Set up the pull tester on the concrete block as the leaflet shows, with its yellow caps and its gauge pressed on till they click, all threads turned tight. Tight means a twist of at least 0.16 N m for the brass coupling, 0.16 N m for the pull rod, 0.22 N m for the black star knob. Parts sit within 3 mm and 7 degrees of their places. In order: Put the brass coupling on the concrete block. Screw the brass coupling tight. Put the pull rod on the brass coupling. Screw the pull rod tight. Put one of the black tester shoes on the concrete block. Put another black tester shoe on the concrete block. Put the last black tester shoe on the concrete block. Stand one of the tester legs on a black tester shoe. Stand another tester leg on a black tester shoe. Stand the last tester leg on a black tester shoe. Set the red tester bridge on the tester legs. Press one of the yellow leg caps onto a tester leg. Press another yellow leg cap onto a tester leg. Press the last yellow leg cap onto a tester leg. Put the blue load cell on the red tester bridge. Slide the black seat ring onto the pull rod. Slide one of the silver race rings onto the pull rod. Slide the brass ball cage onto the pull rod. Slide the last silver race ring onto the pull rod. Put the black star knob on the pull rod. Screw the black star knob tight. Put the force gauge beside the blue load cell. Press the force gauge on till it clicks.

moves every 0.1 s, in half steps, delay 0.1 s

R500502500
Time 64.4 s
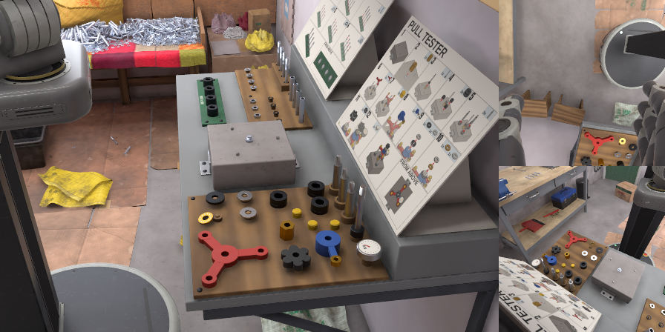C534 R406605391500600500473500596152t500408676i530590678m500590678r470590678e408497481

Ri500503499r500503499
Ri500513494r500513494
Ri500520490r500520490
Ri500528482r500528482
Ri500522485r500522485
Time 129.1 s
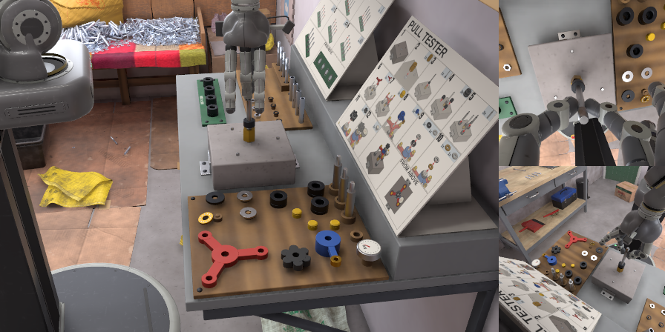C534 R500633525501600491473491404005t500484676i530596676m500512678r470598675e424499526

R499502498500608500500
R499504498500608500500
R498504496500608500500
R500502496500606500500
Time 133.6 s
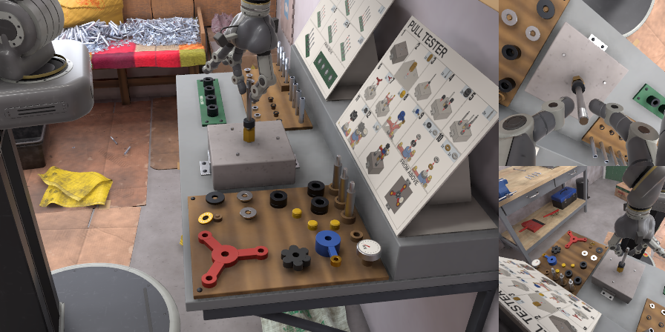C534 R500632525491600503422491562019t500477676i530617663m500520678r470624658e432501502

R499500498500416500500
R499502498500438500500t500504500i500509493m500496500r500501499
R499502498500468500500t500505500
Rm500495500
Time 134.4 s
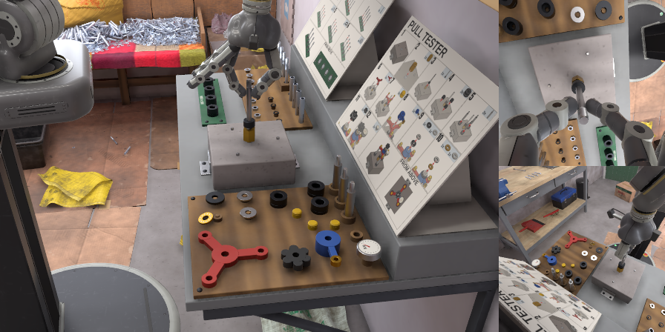C534 R501632525491600498401491507008t500483676i530623658m500514678r470623659e433502501

Rt500507497i500498502m500490495r500498501
R498502496t500512495i500494505m500484492r500494505
R498502496t500512495i500491507r500491507
R498502496t500512495i500490507m500484493r500493505
Ri500493505r500495504
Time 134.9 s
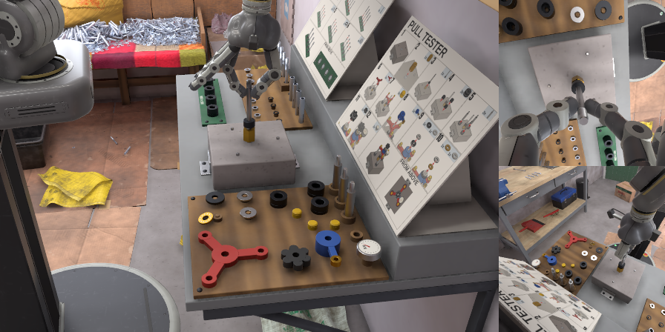C534 R501633525491600498401491508006t500483676i530617664m500513677r470615665e433502501

Rr500498501
Ri500501499
hold
R498502496500514500500i500502498r500496502
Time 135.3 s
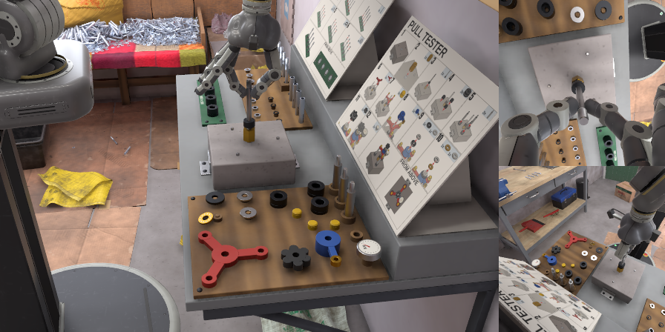C534 R501633525491600498401491508006t500484675i530606672m500513677r470608670e433502501

R498502496500538500500r500494503
R498502496500566500500r500494504
R498502496500590500500r500494503
R498502496500602500500
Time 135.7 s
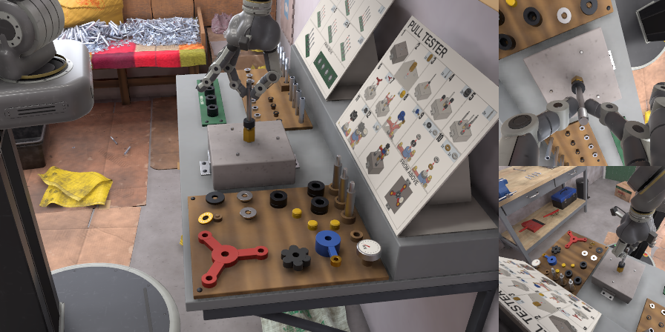C534 R501633525491600500407491536006t500484675i530602674m500513677r470603672e433501502

R497502495500606500500
R497502495502604499500r500497501
R498502496502602499500r500496501
R498502496500600500500
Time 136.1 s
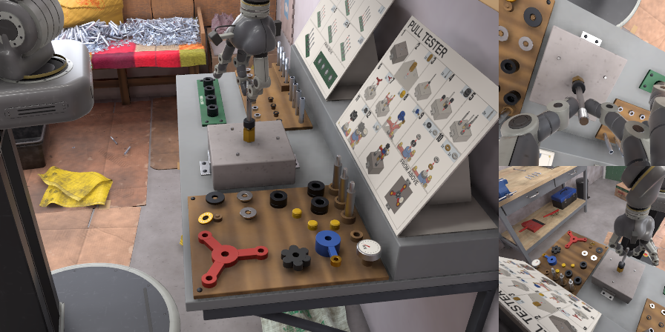C534 R501633525495600508471491595006t500484675i530602674m500513677r470598675e429500505

R497502495500598500500
R497502495500596500500
R498502496500594500500
R498502496500592500500
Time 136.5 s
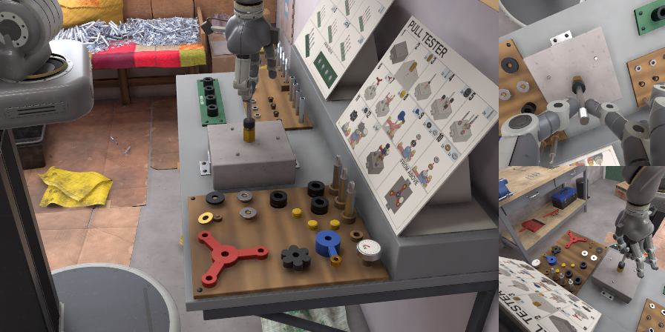C534 R500633525500600509537491592006t500484675i530602674m500513677r470595676e426499507

R498502496500588500500
R497502495500586500500
R497502495500586500500
R498502496500586500500
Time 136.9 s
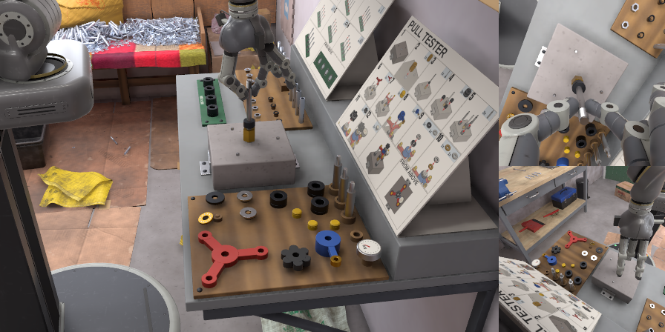C534 R500633525506600507588492547006t500484675i530602674m500513677r470595676e423497510

R498502496499584498500
R497502495499584498500
R497502495500584500500
R498502496500584500500
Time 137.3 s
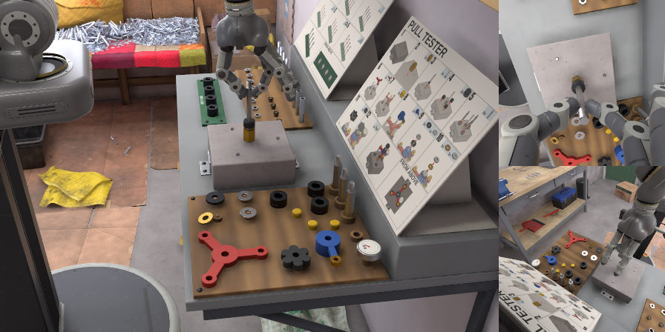C534 R500633525510600501598491482006t500484675i530602674m500513677r470595676e421497514

R498502496500584500500
R497502495500586500500
R497502495500588500500
R498502496500590500500
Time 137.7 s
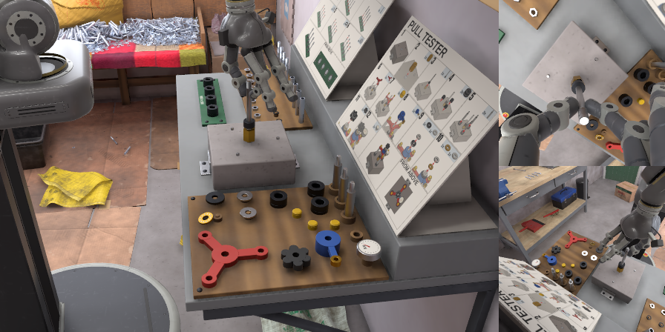C534 R500633525508600495559491420006t500484675i530602674m500513677r470595676e422498520

R498502496500594500500
R497502495500600500500
R497502495500602500500
R498502496499604503500
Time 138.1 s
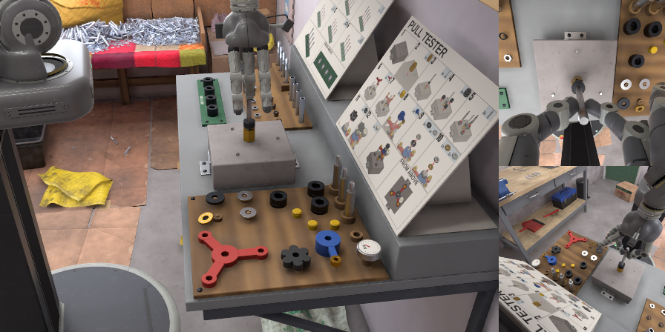C534 R501633525504600491498492400006t500484675i530602674m500513677r470595676e423499524

R498502496501606502500
R498502496500606500500
R497502495500606500500
R498502496500606500500
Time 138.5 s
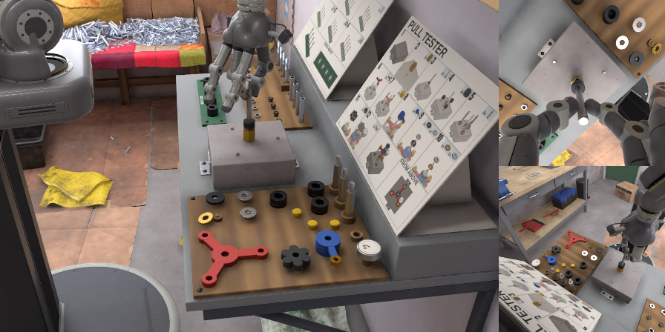C534 R501633525496600492426492433006t500484675i530602674m500513677r470595676e426501530

R498502496500594500500
R498502496501576502500
R498502496501548502500
R498502496500520500500
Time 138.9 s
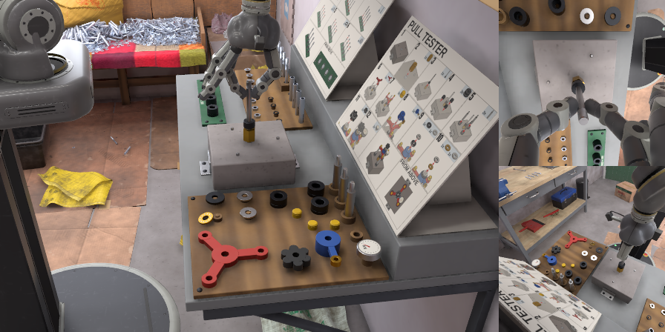C534 R501633525491600497400491499006t500484675i530602674m500513677r470595676e429504535

hold
hold
R498502496500498500500t500508497i500505497m500488495
R498502496500494500500t500503499i500502499m500496499
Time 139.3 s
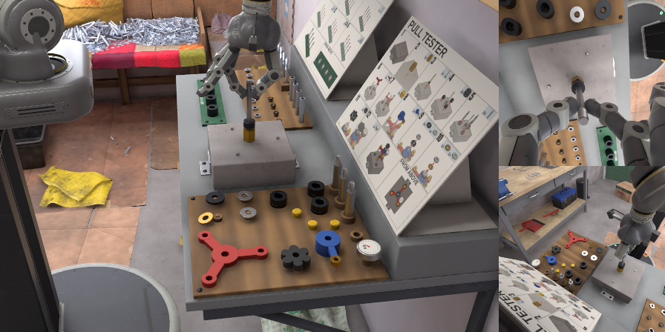C534 R501633525491600498401491508006t500484675i530602674m500513677r470595676e429504536

R496502497500472500500t500499500i500501500m500501500
R496502497500448500500t500498500i500499500m500502500
R496502497500422500500t500497500m500503500
R497502499500402500500t500496500i500498501m500504500
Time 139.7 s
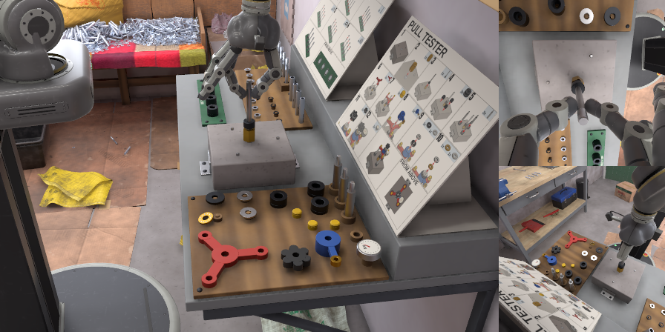C534 R500633525492600496401491486009t500482676i530602674m500514678r470595676e428503534

R497500499500396500500i500501500m500504500r500505498
R497500499500396500500
R498502496500394500500i500513492m500502500r500514493
R498502496500394500500i500515490r500516490
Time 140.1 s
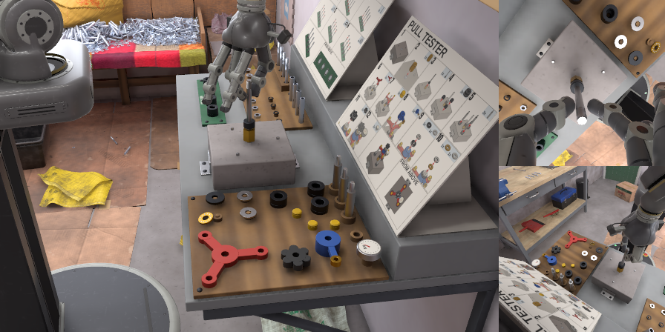C534 R500633525497600491440491420016t500478676i530603674m500518678r470598674e426501529

R496500497500396500500i500511492m500501500r500516490
R496500497500398500500i500512490r500514490
R498500496501404502500r500512491
R498502496503408501500i500509493
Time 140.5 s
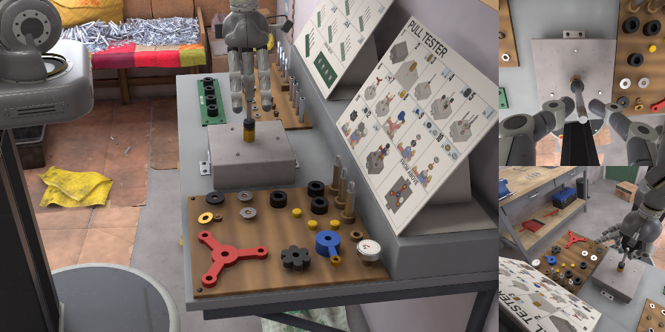C534 R500633525505599491518490402018t500478676i530616665m500519678r470616664e423498523

R498502496502410499500
R498500496500414500500r500502498
R498500496500416500500i500501499
R498502496500416500500
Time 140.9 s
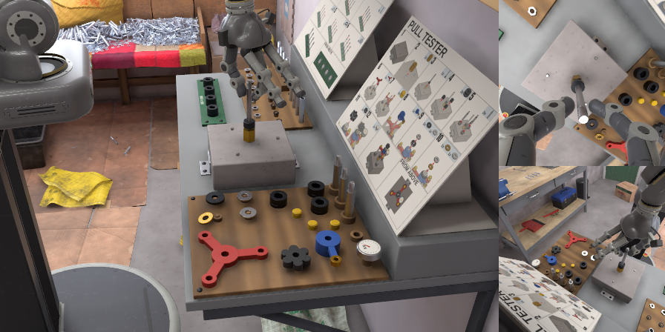C534 R500633525509600496577491437018t500478676i530624657m500519678r470624658e421497518

R498502496501416502500
R500500496503414501500
R500500496502416499500
R500502496500416500500
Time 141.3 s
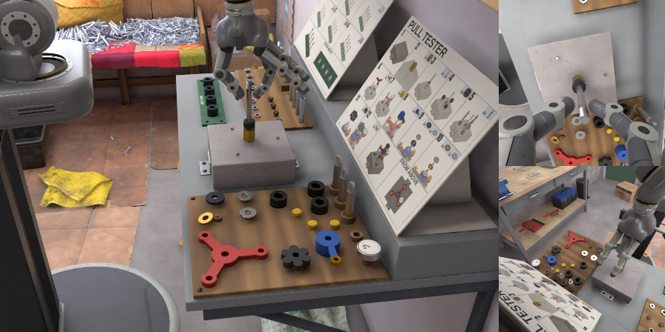C534 R500633524509600504599491507018t500478676i530625657m500519678r470624657e422497512

R498502496500416500500
R500502496501416502500
R500500496501414502500
R501500497502410499500
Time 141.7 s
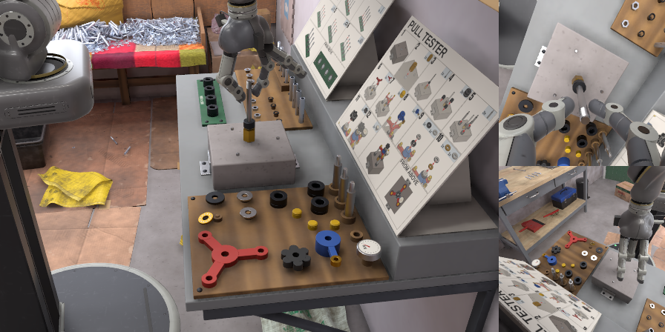C534 R500633524505600507579492560018t500478676i530625657m500519678r470624657e424498510

R499502498502408499500
R499502498500406500500
R501502497500404500500
R499502498500402500500
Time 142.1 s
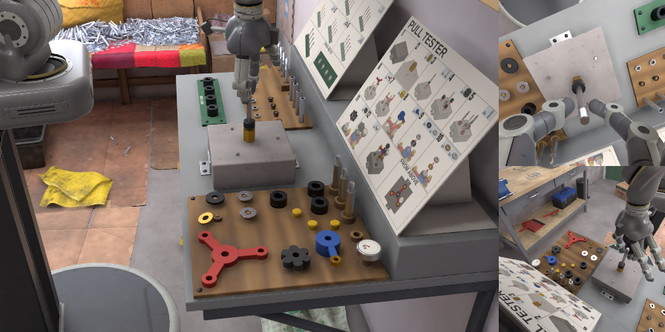C534 R500633525499600509520491598018t500478676i530625657m500519678r470624657e427499506

R499502498500400500500
R499502498500398500500
R499502498500396500500
R499500498500394500500
